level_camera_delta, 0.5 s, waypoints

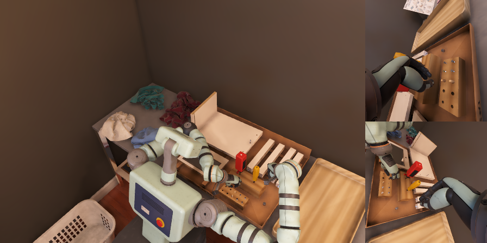R 286 1073 730, 0 100 0, -8 0 100, 0, tips 9 35 104, 17 41 105, 4 42 105. L 140 1255 820, 7 97 22, -99 9 -9, 8, tips 13 -30 102, 17 -49 104, 3 -52 104. Base. Camera 1373, -6 69 72, 100 9 0

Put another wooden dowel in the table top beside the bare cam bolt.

R500500500t500502499i501498500m500498499 L494543483475484506510t499506501i500494502m500498501
